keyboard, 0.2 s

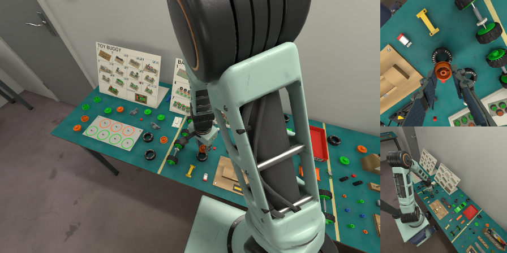R 60 656 345, 9 99 10, -73 0 68, 31. Base. Camera 767, 0 82 57, 100 0 0

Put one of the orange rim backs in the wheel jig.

> x7 B 0 35 0.0
